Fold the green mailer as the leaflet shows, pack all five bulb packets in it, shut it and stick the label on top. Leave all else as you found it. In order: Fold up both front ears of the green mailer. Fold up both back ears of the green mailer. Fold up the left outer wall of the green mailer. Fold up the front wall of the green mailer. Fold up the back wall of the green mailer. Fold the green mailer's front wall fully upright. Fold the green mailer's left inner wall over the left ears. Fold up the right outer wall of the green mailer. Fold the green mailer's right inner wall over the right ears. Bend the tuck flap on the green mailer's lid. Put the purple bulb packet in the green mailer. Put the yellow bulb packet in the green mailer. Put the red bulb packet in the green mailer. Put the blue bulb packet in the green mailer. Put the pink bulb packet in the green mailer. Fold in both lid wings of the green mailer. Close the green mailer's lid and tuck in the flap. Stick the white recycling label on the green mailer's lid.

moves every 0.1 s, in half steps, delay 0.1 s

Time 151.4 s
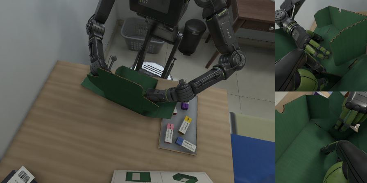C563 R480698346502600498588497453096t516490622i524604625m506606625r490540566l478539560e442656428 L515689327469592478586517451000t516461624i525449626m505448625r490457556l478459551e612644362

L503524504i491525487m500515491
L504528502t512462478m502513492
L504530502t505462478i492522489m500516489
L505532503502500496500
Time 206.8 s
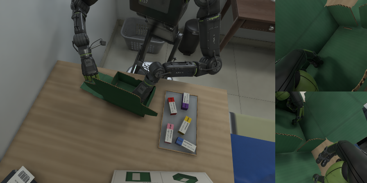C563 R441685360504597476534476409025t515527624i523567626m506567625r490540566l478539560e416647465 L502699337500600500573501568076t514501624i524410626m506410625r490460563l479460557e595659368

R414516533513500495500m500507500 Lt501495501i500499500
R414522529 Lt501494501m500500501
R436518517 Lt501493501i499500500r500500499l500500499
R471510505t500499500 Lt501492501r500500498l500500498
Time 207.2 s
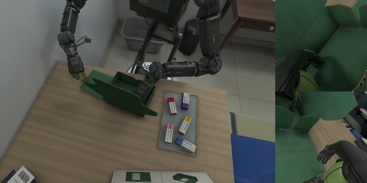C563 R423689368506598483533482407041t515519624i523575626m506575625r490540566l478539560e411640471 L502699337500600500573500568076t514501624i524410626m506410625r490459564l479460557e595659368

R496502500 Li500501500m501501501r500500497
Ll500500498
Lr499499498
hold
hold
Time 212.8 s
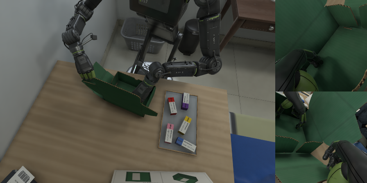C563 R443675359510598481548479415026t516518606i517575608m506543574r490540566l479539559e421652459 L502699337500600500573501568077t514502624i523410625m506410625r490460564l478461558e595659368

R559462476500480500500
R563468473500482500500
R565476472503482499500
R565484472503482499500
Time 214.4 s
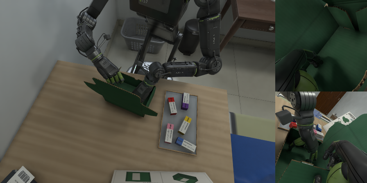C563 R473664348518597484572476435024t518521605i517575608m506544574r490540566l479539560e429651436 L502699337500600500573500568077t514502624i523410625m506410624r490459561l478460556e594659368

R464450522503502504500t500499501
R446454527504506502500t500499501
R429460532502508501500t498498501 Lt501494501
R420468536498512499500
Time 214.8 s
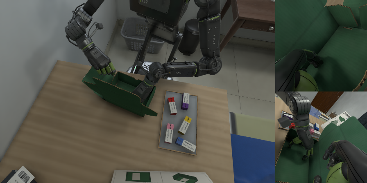C563 R463654354515598485570479432025t519520606i517575608m506544574r490540566l479539560e423647438 L502699337500600500573500568077t514502624i524410625m506410624r490459561l478460556e594659368

R419478542496516496500t498500500i500499500 Lr500500501
R422494549489520490500
R426508555484526488500
R429516558480528486500t500503500i500497499m500500499r500500499l500500499
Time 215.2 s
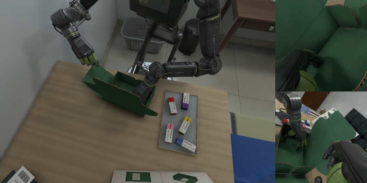C563 R444651365518595475557469424025t517519606i517574608m506544574r490540566l479539560e416647460 L502699337500600500573501568077t514502624i523410625m506411624r490459562l478460556e595659368

R430516559478528487500t500501500i500499500m501500500r500501500l501500500
R430516557478528487500t500502500i500497499m500500499r500500499e523516616
R434516552482526487500t500499500i500500501m500500501r500500501l500500501e532516598
R460512531490516493500t500501500i500498500m499500500r500500499l500500499
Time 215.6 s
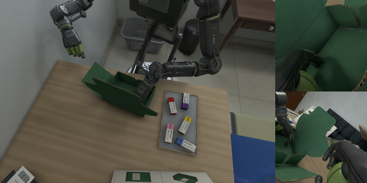C563 R431653376520588458539453421022t517521606i517572607m506544574r490540566l479539559e418649479 L502699337500600500573501568077t514502624i523410625m506410625r490459562l478460556e595659368

R487504509496506498500t500503499i501496499m500500497r500500497l500500497 Lt501493501r500500499
Rt500501500i500501500m500500501r499500500l501500500
Rm500500501r500500501l500500501 Lt502492501l501500499
Lr500500499
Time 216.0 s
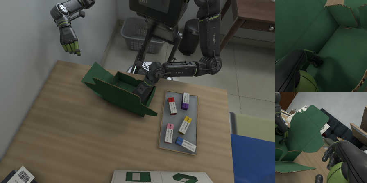C563 R427654378520586453535449421020t517522606i517571607m506543573r490540565l479539558e421650487 L502699337500600500573500568076t514501624i523410625m506410625r490459562l478460556e595659368

Rl500500501
R502502496t500499500
R504502496
hold
hold
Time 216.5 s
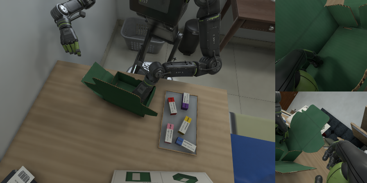C563 R427654378520586454535450421022t517521606i517573608m506543574r490540566l479539560e421650487 L502699337500600500573500568076t514501624i524410625m506410625r490459561l479460555e594659368

hold
Rt500499501i500501502m500500501
Rt501495508i500507510m500501510
Rt503485516i501521516m499513533
Rt499476516i505531512m499543547
Rt496473509i506522506m500557539
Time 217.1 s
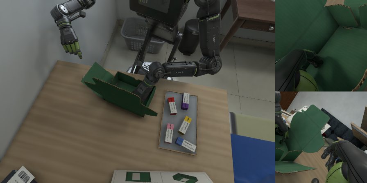C563 R427654378520586454535450421053t518507622i518594624m505555608r490540566l479539560e421650487 L502699337500600500573500568076t514501624i524410625m506410625r490459561l479460555e594659368

Rt498481502i506508502m502550518
Rt499492499m501522502
Rt500497499i502501500m501510499
hold
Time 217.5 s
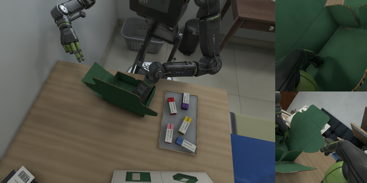C563 R427654378520586454535450421096t516489623i523603625m506602625r490540566l479539560e421650487 L502699337500600500573500568076t514501624i524410625m506410625r490459561l479460555e594659368

Rt499503501i500499500m500498500
R493528501491504496500t500517501i500488501m500488500
R481568506479512489500t500516501i500487501
R482586509478512491500i500489500m500488500
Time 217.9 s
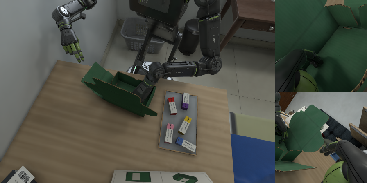C563 R426658379521584449532445423084t515498625i524597626m506598625r490540566l479539560e423652488 L502699337500600500573500568076t514501624i524410625m506410625r490459561l479460555e594659368

R492578503485508495500t500510499i500490499m500488500
R502568496490504497500t500514500i500490500m500488500
R508566493492500498500t500514500i500489500m500488500 Lt501493500
R513556491t500512500i500488500m500488500
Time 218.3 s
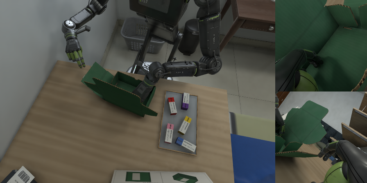C563 R425674379522576439525435428055t515513624i524583625m506583625r490540566l479539560e437662491 L502699337500600500573500568076t514501624i524410625m506410625r490459561l479460555e594659368

R519542489496500498500t500508500i500488500m500489500 Lt501494501
R524522487t500504499i500497499m500497499 Lr500500501
R530504484t500498500i500498500m500499500 Lt501495501i500499500m501500501l500500501
R531492482t500503499i500496499m500497499 Lr500500502
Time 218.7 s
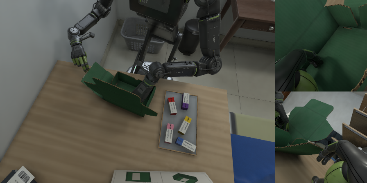C563 R430682377523574437525433430036t515522624i524573625m506573625r490540566l479539560e444667489 L502699337500600500573500568076t514501624i524410625m506410625r490459561l479460555e594659368

R533490483t501514497i499490499m500491498r500500498l500500498 Lt501496501l500500502
R525490486504490502500t501512498i499493499m500493498 Lm500499501
R517490488509476504500t500501500i500501500m500501500r500500499l500500499 Lr500501501
R507490490514468507500t499484502i501513501m500512502r500500501l500500501 Lt501495500i500501500
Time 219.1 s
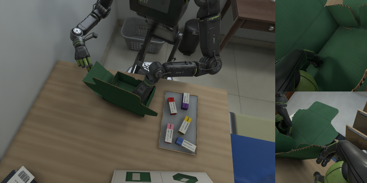C563 R435680375525575439529434430018t516533622i523565624m506566623r490540564l479539558e443667488 L502699337500600500573500568077t514501624i524409625m506410625r490459563l479460557e594659368

R504490493516466508500t499489502i501507501m500507502r500500502 Lt501492501i500502501m500501501
R510482489515468510500t500485501i500512501m500511501 Lt502490501m500502501r500499498l500500498
R518472482517468511500t500497500i500501500m500501500 Lt502492501i500502500m500501501r500500497
R524468478520470514500t500491500i500508500m500508500 Ll500500498
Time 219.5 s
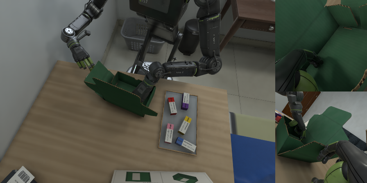C563 R437677373533583455550445433045t515517624i524577626m506577625r490540566l478539559e432662480 L502699337500600499573501568077t514501624i523409626m506410625r490459562l478460556e595659368

R525468477519472516500t500499500i500501500m500501500 Lt502490501i500503500r500499498l500500498
R529468474518472518500t500493500i500507500m500508500 Lt501491501i500501500
R531470473515470519500t500498500i500501500m500502500 Lt501493501m500500501
R534472472515472519500t500495500i500505500m500506500 Ll501500500
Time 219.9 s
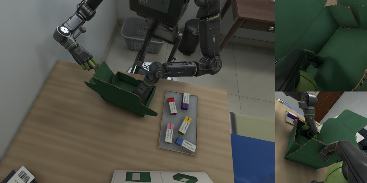C563 R443671370529592474569461440055t515512624i524582626m506582625r490540566l478539559e423656466 L502699337500600499573501568076t514501624i523410626m506410625r490458560l478460554e595659368

R538474472513474518500m500505500 Lt501494501i500499500m501499501r500501501l501500501
R541478471513478518500 Lt501495501r500501502l501500502
R542482469512480517500m500503500 Lr500501502l500500502
R542486474507486513500 Lr500500502l500500502
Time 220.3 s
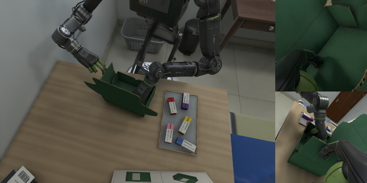C563 R450666365520597489584477450063t515509624i524585626m506587625r490540566l478539559e421650450 L502699337500600499573501568077t514502624i524410625m506410625r490459561l479460555e595659368

R540492478504492506500 Lr500500502
R536498482 Ll500501502
R533502483m501500500
R533506483499500502500
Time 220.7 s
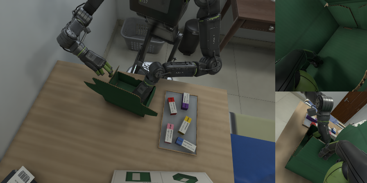C563 R458665360516598492587482455063t515509624i524585626m506587625r490540566l478539559e423648441 L502699337500600500573501568077t514502624i524410626m506410625r490459563l479461557e595659368

R530514484
R529520487500500500500m500501500
R526526488
R521530490m499499500
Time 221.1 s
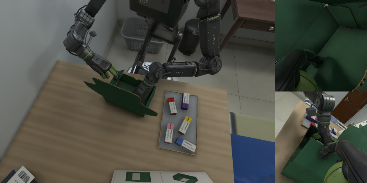C563 R464668358516598492587482455062t515508624i523584625m507587625r490540566l478539559e426650438 L502699337500600500573501568077t514502624i524410626m506410625r490459564l478461558e595659368

R518534491 Ll500499499
R514536494
R512536495 Lt501494501
R509536496
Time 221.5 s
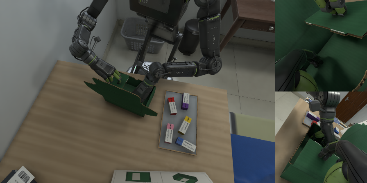C563 R468676356516598492587482455062t515508624i524586626m506586625r490540566l478539559e429653438 L502699337500600500573501568077t514502624i524410626m506410625r490459564l478460557e595659368

R506538496
R503538499 Li500501500r500500499
R498538499 Lm500500501
R496538500m501501501 Ll501500499
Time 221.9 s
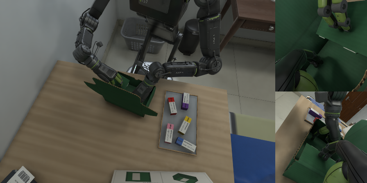C563 R469683356516598492587482455062t515508624i524586626m506585625r490540566l478539559e431655439 L502699337500600500573501568077t514501624i524410625m506410625r490459563l478460557e595659368

R495538502
R496526500
R495516502m500499500
Ri500499500
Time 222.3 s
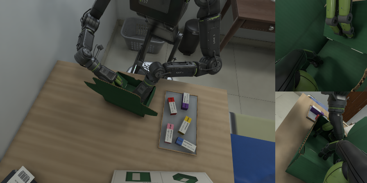C563 R468687356516598491587482455063t515508624i524586625m507587626r490541564l478539559e432656440 L502699337500600500573501568076t514501624i524410625m506410625r490459563l479460556e594659368

hold
Rt500503500i500500499
R493514501496502507500t500508500i500497500m499496499r500500502
R491514500486502520500t500509500r500500501l501500499
R489512499480504526500t500507500i500495501m499495500r500500499l501500498
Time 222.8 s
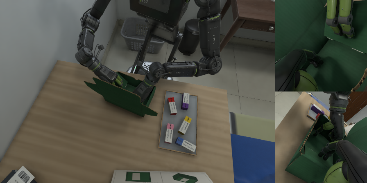C563 R468688355512598487588484455058t515513624i524586625m506586625r490541564l478539559e432657441 L502699337500600500573500568076t514501624i524410625m506410625r490459563l479460556e594659368

R489510499480504528500t500505500i499495500m500495500 Lm500500501
R489508499478504527500t500504500i499494500m500495500
R490504497478504527500t500504500i499494500
R492502498483504521500t500504500i500494500m500496500
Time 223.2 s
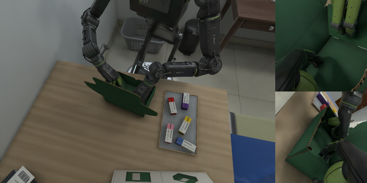C563 R466689355492595471589494455047t515519624i524583625m506581625r490541563l479539557e431658446 L502699337500600500573500568076t514501624i524410625m506410625r490459563l479460556e594659368

Rt500504500i500494500m500496500
Rt500503499i500494499m500496499 Li500499500l500500501
Rt500503499i499493499m500496499
Rt500503499m500496499
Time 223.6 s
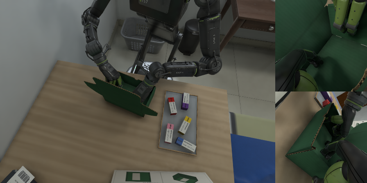C563 R465689354485593466589498454038t515524624i524579625m506577625r490541563l479539557e430659449 L502699337500600500573500568076t514501624i524410625m506410625r490459563l479460557e594659368

hold
Rt500502500i500495500m500497500l500501500
Ri500495500m500497500 Lt501494501i500501500l500500499
Ri500495500m500497500
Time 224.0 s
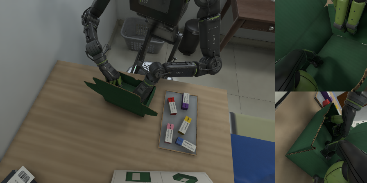C563 R465689354485593466589498454034t515527623i524576625m506574625r490541563l479540557e430659449 L502699337500600500573500568076t514501624i524410625m506410625r490459563l479460557e594659368

Rt500502500i500495500m500497500
Ri500495500m500497500 Lr499500499
Rt500502500m500497500
Rt500502500i499495499m500496499
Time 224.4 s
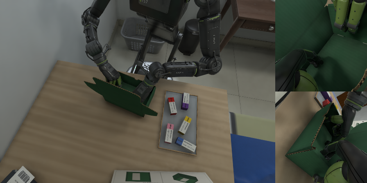C563 R465689354485593466589498454031t516528623i524575626m506573625r490541563l479540557e430659449 L502699337500600500573501568076t514501624i524410625m506410625r490459562l479460556e594659368

Rt500502500i499495499
Rt500502500i499494499m500496499
Rt500502500
hold
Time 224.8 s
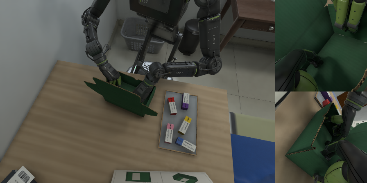C563 R465689354485593466589498454026t516530623i523572625m506571625r490541563l479540557e430659449 L502699337500600500573501568076t514501624i524410625m506410625r490459562l478460556e594659368

Rt500502500i500496500m500497500
Ri500496500m500497500
Ri500495500m500497500
Rt500502499i500495499m500496499
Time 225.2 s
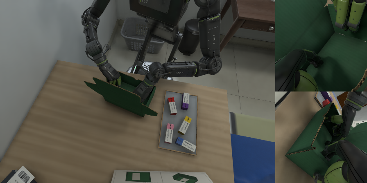C563 R465689354485593466589498454022t516532623i524570626m506569625r490541563l479540557e430659449 L502699337500600500573501568076t514501624i524410625m506410625r490459562l478460556e594659368

Rt500504499i499494499m500495499
Rt500505499i499494499m500495499r500500499l500500499
Rt500506499i499494499
Rt500507498i500494499m500495499
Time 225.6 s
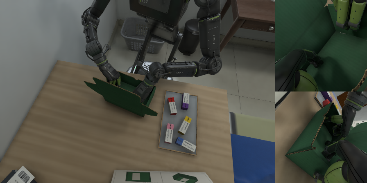C563 R465689354485593466589498454018t516534623i523567625m506566625r490541563l479540557e430659449 L502699337500600500573501568076t514501624i524410625m506410625r490459562l478460556e594659368

Rt500509497i500493498m500494498
Rt501510497m499493498r500500499l500500499
Rt501511497i499492498
Rt501512496m499493498
Rt501513496i499492498
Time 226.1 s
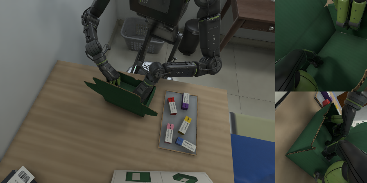C563 R465689354485593466589498454016t516535623i524566625m506565625r490541561l478540556e430659449 L502699337500600500573501568076t514501624i524410625m506410625r490459562l478460556e594659368

Rt501515495i499491498m500492497r500501499
R498498499
Rt501517494i498490497m500490496l501500499
R498498499t501518493i498488497m500489496
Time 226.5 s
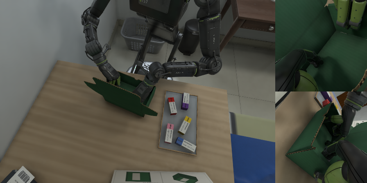C563 R464689355485593466589498454015t516536623i524566625m506565625r490541561l478540555e430659449 L502699337500600500573501568076t514501624i524410625m506410625r490459562l478460556e594659368

hold
Rt502520492i499487496m499488495r499500499
Rt502521492l500501499
R497502501497498496500t502522491i498487496m499488495r500500498
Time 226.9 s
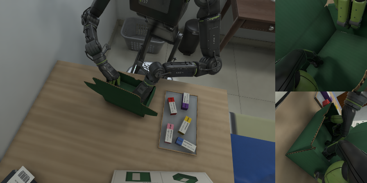C563 R464689355485593466589498454013t516536623i524564625m506564625r490541560l479540555e430659449 L502699337500600500573501568076t514501624i524410625m506410625r490459562l478460556e594659368

R497506501494494490500t502522491r500501498l500501498
R497514501495496488500t501517494i498491498m500491497r500501498
R499522502t501513495i499494498m500493498r500501498l500501498
R500528500504502502500t500510496i500495498m500495498r500500498l500501498
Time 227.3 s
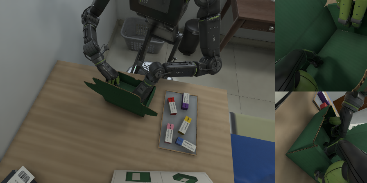C563 R464689355491592462590491457011t516537623i523562625m507562624r490543558l478541553e430659451 L502699337500600500573500568076t514501624i524410625m506410625r490459562l478460556e594659368

R500530500505502507500t500508497i500496498m499496498r500500498 Lt501493500
R500532500507504508500t500507498
R500534500509504509500t500507498i499497499m500497499 Lt501494500
R500534500509504509500i499497500 Lt501495501i500499500
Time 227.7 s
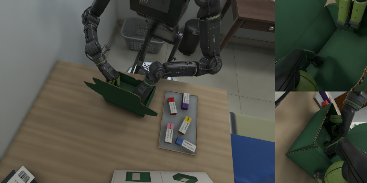C563 R464690354486592463589495455012t515535623i524562624m506562624r490544555l478542551e430659451 L502699337500600499573501568076t514500624i524410625m506409625r490459562l478460556e594659368

R502536501510504507500t500507499m500498500
R501538503510502507500t500506499 Lt501496501r500500501
Ll501500501
Lt501496501m500500501
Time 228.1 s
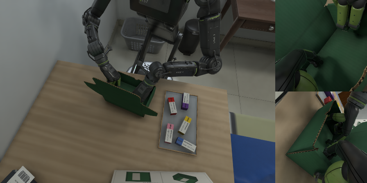C563 R465690354481592465588501453013t515534624i523561625m506561624r490543554l478542551e431659449 L502699337500600500573501568076t514500624i524410625m506409625r490460562l478460556e594659368

Ri500498500 Lr500500501
Lt501497501r500500501
R496534504507502499500 Ll500501501
Lr500500501
Lt501495500
Ri500498499 Lt501493500i500501500m500501500r500500499l500500499
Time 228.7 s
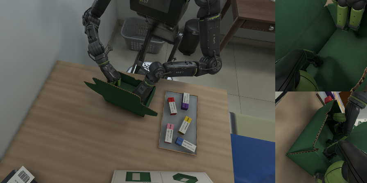C563 R465691354480592466588502452013t515533624i523561625m506561624r490543554l478542551e431659448 L502699337500600500573500568076t514500624i524410625m506409625r490460564l479461558e594659368

R496526504505498498500t503520492i499492497m500493497r500499504l501499502 Lr500499498l500499498
R496516504504498496500t505534483i498485493m499486493 Lt501494501
R494504504504498493500t506541477i497481492m499482491r500500503l501500501 Lt501495501m500501501
R494494504502498492500r500500502 Lt501496501i500500501l501500500
R495490502t507540477i497480491m499481490l500500499 Li500499500m500500501r500500501
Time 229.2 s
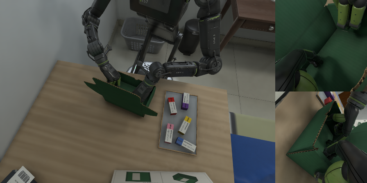C563 R465690354482592466589500454010t514535623i523561624m506560624r490543555l478541552e431659449 L502699337500600500573500568076t514501624i524410625m506409624r490459562l478460556e594659368

R496492503500500496500t506540477l500500499 Ll501500501
Rt506541476i499483493m499483492
Lt501495501
Lr500501501l500501501
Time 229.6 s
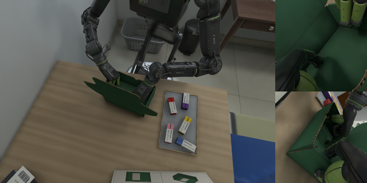C563 R464690355484593466589498455003t515538623i523556623m503556623r490544556l478542551e430659450 L502699337499600500573501568076t514502624i524411625m506410624r490459563l479460557e595659368

hold
hold
R497500501497498492500t504538479i495487494m505485492r500500499
R497506501495496487500t503531485i496490496m505488494
